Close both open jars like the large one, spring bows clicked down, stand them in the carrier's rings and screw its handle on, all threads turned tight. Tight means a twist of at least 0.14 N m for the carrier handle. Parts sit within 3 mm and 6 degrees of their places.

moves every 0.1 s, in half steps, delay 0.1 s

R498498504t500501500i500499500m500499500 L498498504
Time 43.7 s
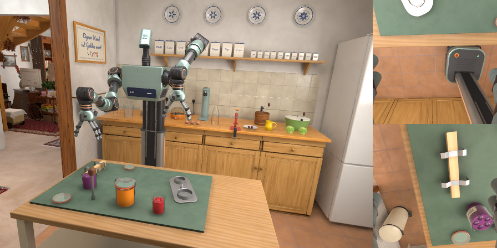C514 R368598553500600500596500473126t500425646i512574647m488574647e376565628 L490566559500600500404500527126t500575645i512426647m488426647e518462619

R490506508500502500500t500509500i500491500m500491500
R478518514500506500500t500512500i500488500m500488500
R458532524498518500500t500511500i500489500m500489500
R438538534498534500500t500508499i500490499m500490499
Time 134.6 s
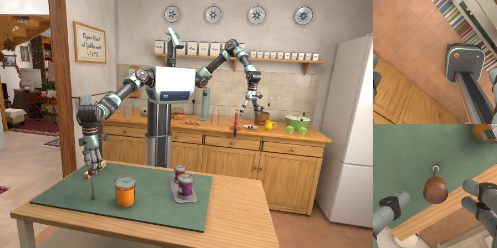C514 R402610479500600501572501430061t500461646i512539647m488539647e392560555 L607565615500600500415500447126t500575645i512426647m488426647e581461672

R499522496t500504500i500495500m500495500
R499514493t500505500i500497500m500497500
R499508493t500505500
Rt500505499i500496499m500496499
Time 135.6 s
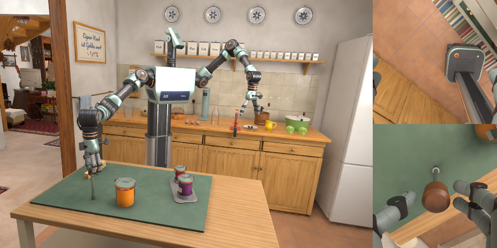C514 R402613479500600501572501430039t500471645i512528647m488528647e393562556 L607565616500600500415500447126t500575645i512426647m488426647e581461672

Rt500505500i500495500m500495500
Rt500505500i500495500m500494500
Rt500505500i500495500m500495500
Rt500505500i500495500m500495500
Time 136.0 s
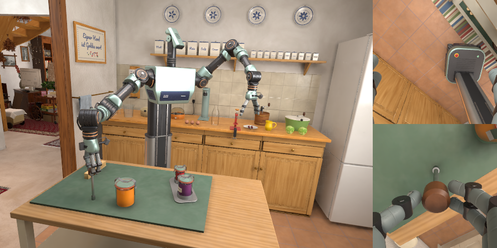C514 R402613479500600501572501430028t500477645i512522647m488522647e393562556 L607565616500600500415500447126t500575645i512426647m488426647e581461672

Rt500501500i500495500m500499500
Rt500503499i500498499m500497499
Rt500509497i500494498m500492498
Rt500515494i500490496m500488496
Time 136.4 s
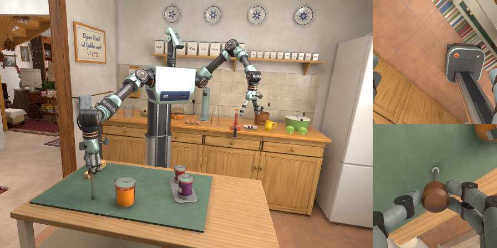C514 R402613479500600501572501430026t500477646i512520647m488520647e393562555 L607565616500600500415500447126t500575645i512426647m488426647e581461672

R499502493t500516494i500489496m500488496
R500494494t500516494i500488496m500487496
R500482494
R497466494
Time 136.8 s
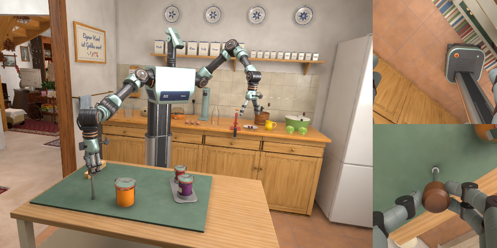C514 R402612479500600501572501430023t500479645i512519646m488520647e393561555 L607565615500600500415500447126t500575645i512426647m488426647e581461672

R495452494500498500500
R483438491500488500500
R469426487501476499500
R458422484501468499500
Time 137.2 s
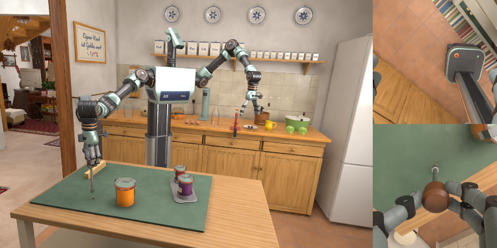C514 R400600479499600500576501435023t500479645i512519646m488519647e390556554 L607565616500600500415500447126t500575645i512426647m488426647e581461672

R454422482500466500500
R453428481500470500500
R451430480500474500500
R460444483500484500500
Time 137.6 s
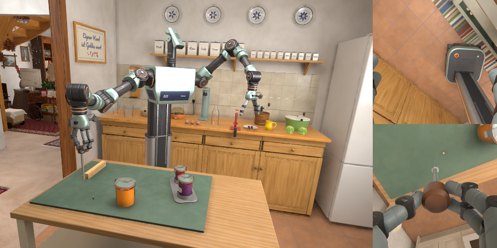C514 R391583477500600500589500454023t500479645i512519646m488519647e388547550 L607565616500600500415500447126t500575645i512426647m488426647e581461672

R471462486
R485482489
R492494491501500501500
R498502491
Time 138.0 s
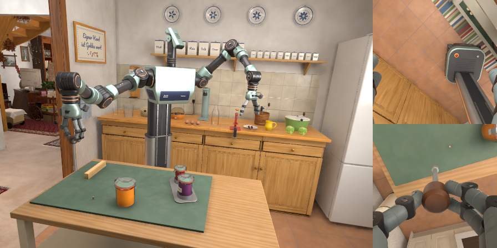C514 R386576475500600500591500458023t500479645i512519646m488519647e389543548 L607565616500600500415500447126t500575645i512426647m488426647e581461672

hold
B500501501
R499502493 B499505509
B497512523
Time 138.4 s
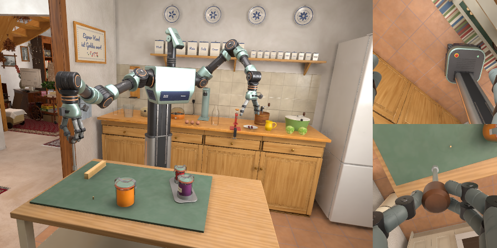C514 R386576475499600501591501458023t500479645i512519646m488519647e391543548 L607565616500600500416500446126t500575645i512426647m488426647e581461674

B494521539
R507496499498500501500 B491529553
B490535562
B489538569
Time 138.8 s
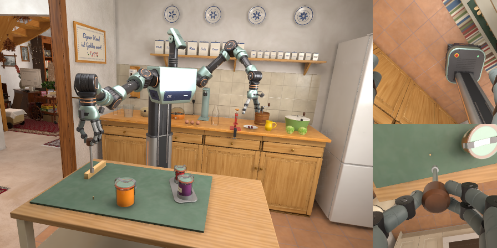C514 R416576474499600500595501470023t500479645i512519646m488519647e414544547 L618565641500600500423500436126t500575645i512426647m488426647e586461699

B488540574
B488537570
B489534564
B491528553
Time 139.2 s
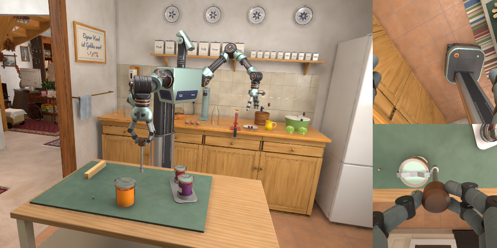C514 R468577479499600501600501490023t500479645i512519646m488519647e448544552 L631566685499600500438500422126t500575645i512426647m488426647e586461738

B494521541
B496513525
R493502498
hold
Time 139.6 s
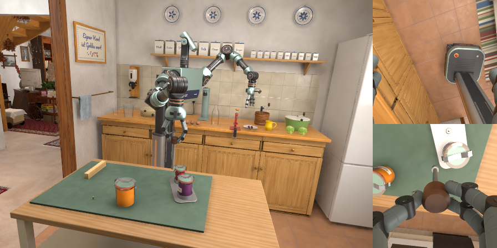C514 R492575490499600499600501501023t500479645i512519646m488519647e461544556 L633566711499600499446499416126t500575645i512426647m488426647e584462754

hold
hold
hold
hold
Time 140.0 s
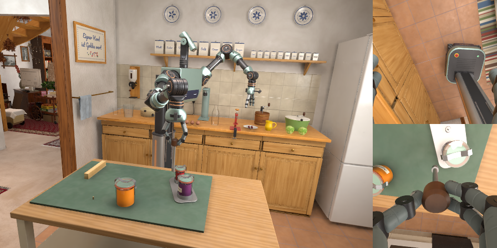C514 R491578486499600501600501500023t500479645i512519646m488519647e460544556 L632566707500600501446500416126t500575645i512426647m488426647e584462753

hold
hold
hold
hold
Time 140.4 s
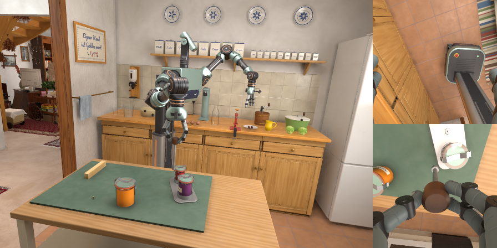C514 R491576488499600500600501500023t500479645i512519646m488519647e461544556 L632566709500600500446500416126t500575645i512426647m488426647e584462753

R502504514
R505504536
R504502560
R506500578497500499500
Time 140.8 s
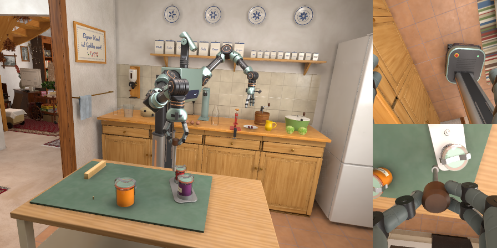C514 R492578491499600500600501500023t500479645i512519646m488519647e453546558 L632566708500600500446500416126t500575645i512426647m488426647e584462753

R527504584500498500500
R549512577502498499500
R562540556
R557566534502500499500
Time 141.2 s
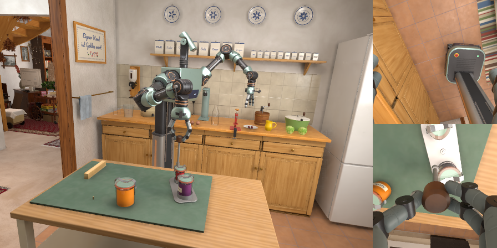C514 R499580507499600499600501502023t500479645i512519646m488519647e447549560 L632565709500600500446500416126t500575645i512426647m488426647e584462753

R546578521
R531574513502500499500
R516558510
R509542508
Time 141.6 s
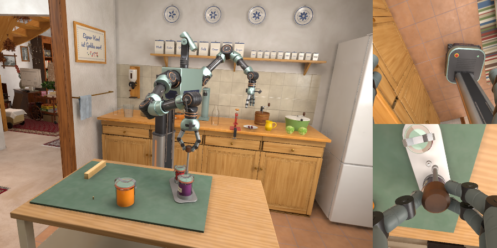C514 R508596510499600501600501502023t500479645i512519646m488519647e453559564 L633566708500600500446500416126t500575645i512426647m488426647e584462753

R504520505
R501506504
hold
hold
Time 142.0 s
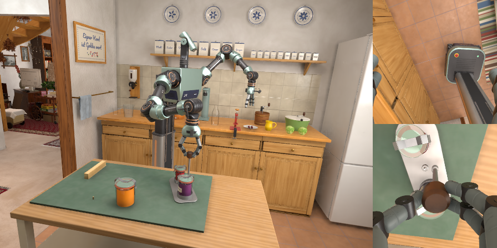C514 R509601511499600501600501501023t500479645i512519646m488519647e454561565 L632566708500600500446500416126t500575645i512426647m488426647e584462753

hold
hold
R497496505
R496494508
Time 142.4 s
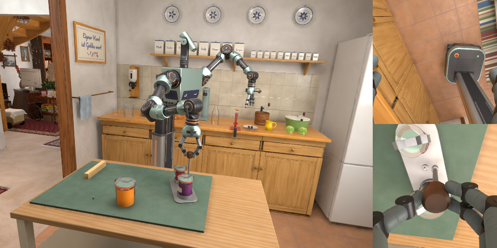C514 R509601511499600501600501502023t500479645i512519646m488519647e454561565 L632566708500600500446500416126t500575645i512426647m488426647e584462753

R494492508
R496492508
hold
hold
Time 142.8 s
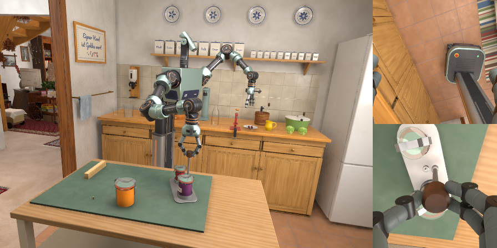C514 R509600512499600500600501501023t500479645i512519646m488519647e452560565 L632566708500600500446500416126t500575645i512426647m488426647e584462753

hold
R487504500
R474510496499500498500
R465512494497500497500
R467510496
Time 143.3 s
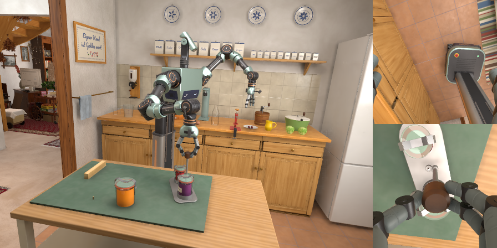C514 R505602511500600500600500501023t500479645i512519646m488519647e447557565 L632566708500600500446500416126t500575645i512426647m488426647e584462753

R474510498t500515495m500487495
R485512498
R494510500
R499506503
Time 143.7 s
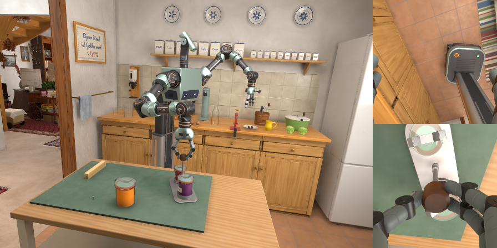C514 R501605510500600499600500501023t500479645i512519646m488519647e443556565 L632566708500600500446500416126t500575645i512426647m488426647e584462753

hold
hold
hold
hold
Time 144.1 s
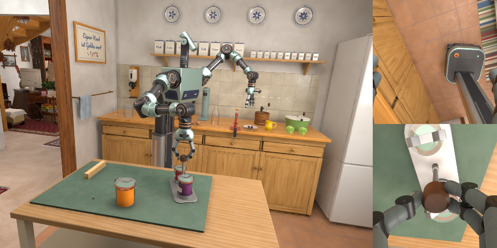C514 R501605510500600499600500502023t500479645i512519646m488519647e443556565 L632566708500600500446500416126t500575645i512426647m488426647e584462753

R499500503
R501502502
R501504502
R499506503
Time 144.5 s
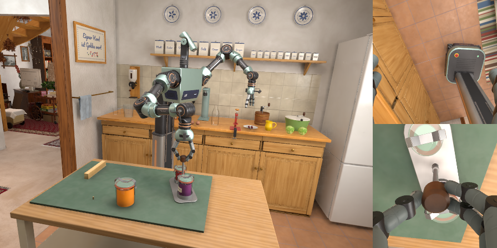C514 R502606510500600499600500502023t500479645i512519646m488519647e444556565 L632566708500600500446500416126t500575645i512426647m488426647e584462753

R497508503
R497508503
hold
hold
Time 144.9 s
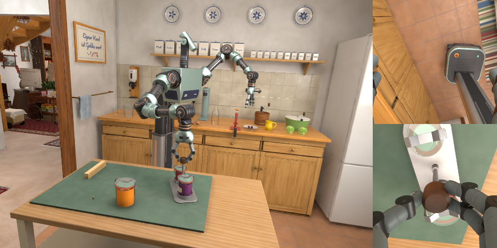C514 R501608510500600499600500502023t500479645i512519646m488520647e444557566 L632566708500600500446500416126t500575645i512426647m488426647e584462753

hold
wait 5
R499496504499544498500
R499496504499588498500
R499496504500608500500t500514495i500490497
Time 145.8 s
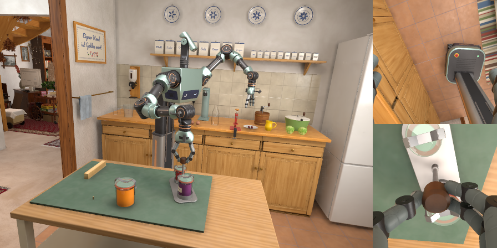C514 R502608510501600499598499481023t500479645i512519646m488520647e443557566 L632566708500600500446500416126t500575645i512426647m488426647e584462753

R499496504500610500500
R499496504502610499500
R499496504501612497500
R499496503500610500500
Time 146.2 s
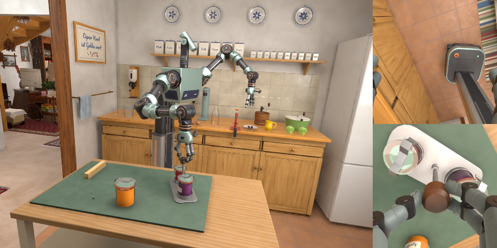C514 R502608510500600500555500417023t500479645i512520647m488520647e444557566 L632566708500600500446500416126t500575645i512426647m488426647e584462753

R499496503500612500500
R499496503500612500500
R499496503499612498500
R499496503499612498500
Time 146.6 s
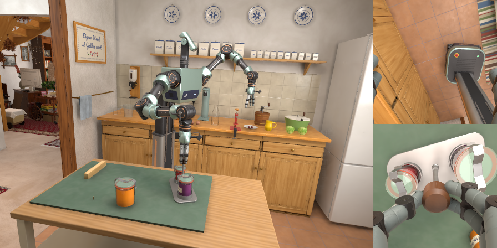C514 R502608510500600500479500402023t500479645i512520647m488520647e445558566 L632566708500600500446500416126t500575645i512426647m488426647e584462753

R499496503500610500500
R499496503500610500500
R499496503500610500500
R497496503500612500500
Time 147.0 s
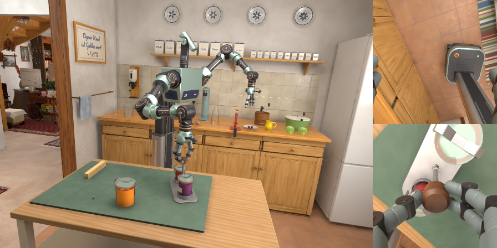C514 R502608510500600500415500447023t500479645i512519647m488520647e445558566 L632566708500600500446500416126t500575645i512426647m488426647e584462753

R497496503502610499500
R497496503500612500500
R497496503500602500500
R497496503500564500500
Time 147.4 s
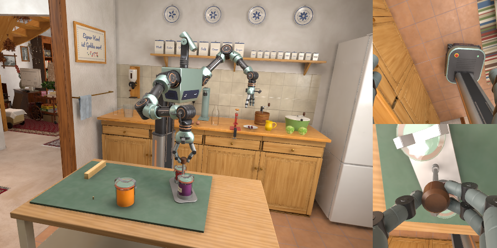C514 R502608510500600500403500524023t500479645i512519646m488519647e445558566 L632566708500600500446500416126t500575645i512426647m488426647e584462753

R497496503500526500500
Rt500513495m500488496
hold
Rt500510497i500493498m500491497
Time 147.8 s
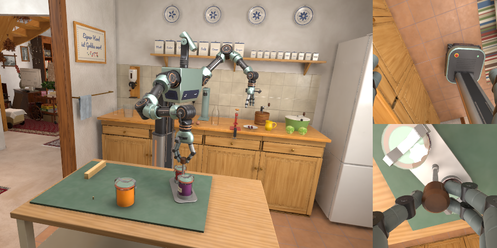C514 R502608510500600500410500543023t500479645i512519646m488519647e445558566 L632566708500600500446500416126t500575645i512426647m488426647e584462753

R497498503499496498500t500504499i500498499m500497499
R497498503500490500500t500499500i500501500m500501500
R497498505500474500500t500498500i500502500m500502500
R499498504500452500500t500497500i500504500m500504500
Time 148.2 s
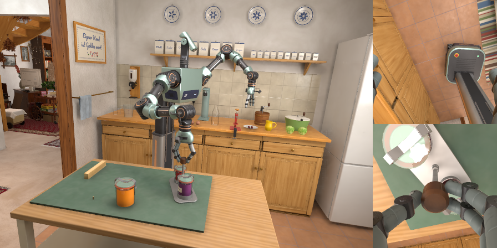C514 R502608510500600500406500534027t500477646i512520647m488520647e445558566 L632566708500600500446500416126t500575645i512426647m488426647e584462753

R499498503500424500500t500497500i500505500m500505500
R499498503500404500500i500504500
R499496503500396500500
R499496504498392501500
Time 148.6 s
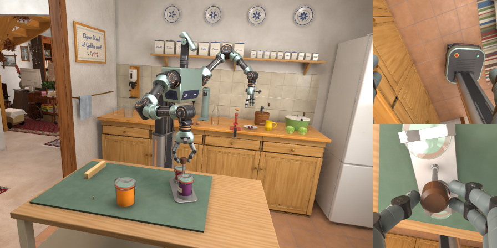C514 R502608510500600500402500481034t500474646i512525647m488525647e445558566 L632566708500600500446500416126t500575645i512426647m488426647e584462753

R499498504497390499500
R497498503500388500500
R497498503500390500500
R497498503500392500500
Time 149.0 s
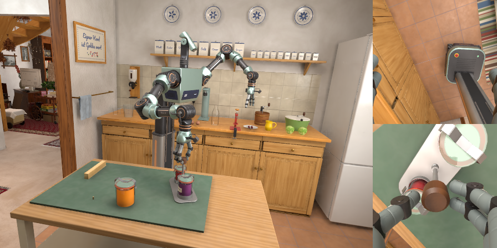C514 R502608510500600500445500416034t500474646i512525647m488525647e445558566 L632566708500600500446500416126t500575645i512426647m488426647e584462753

R497498503500392500500
R497498503500392500500
R499498503500390500500
R497498503500392500500
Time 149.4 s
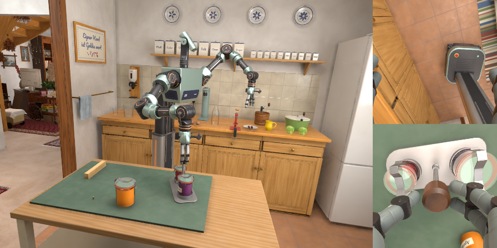C514 R502608510500600500521500402034t500474646i512525647m488525647e444558566 L632566708500600500446500416126t500575645i512426647m488426647e584462753

R497498503500390500500
R497496503500390500500
R499498503500390500500
R498498501499390498500
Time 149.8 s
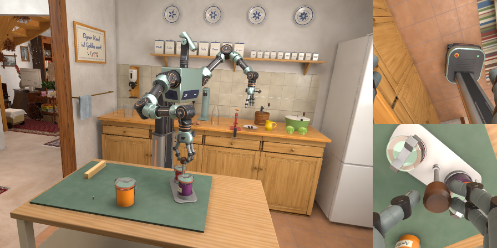C514 R501608510500600500589500454034t500474646i512525647m488525647e444558566 L632566708500600500446500416126t500575645i512426647m488426647e584462753

R498498501499388498500
R496496501498392501500
R497498503498390501500
R499498503498390501500
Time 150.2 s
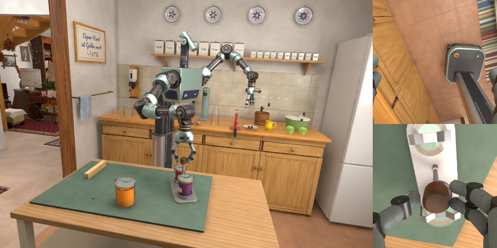C514 R501608510500600500597500523034t500474646i512525647m488525647e444557566 L632566708500600500446500416126t500575645i512426647m488426647e584462753

R499498503500392500500
R499498503500390500500
R498498501500390500500
R498498501500390500500
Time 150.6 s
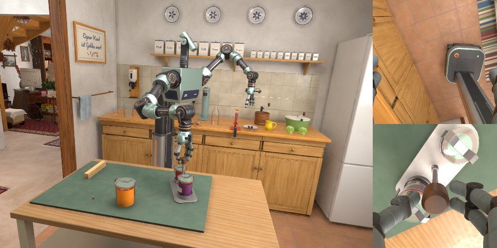C514 R501608510500600500545500590034t500474646i512525647m488525647e444557566 L632566708500600500446500416126t500575645i512426647m488426647e584462753

R499496503500388500500
R501496502498388501500
R501496502497392499500
R499498503500398500500
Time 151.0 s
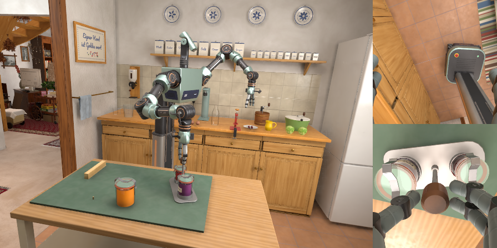C514 R502608510500600500466500594034t500474646i512525647m488525647e445558566 L632566708500600500446500416126t500575645i512426647m488426647e584462753

R499498503500436500500
R499498503500474500500
hold
hold
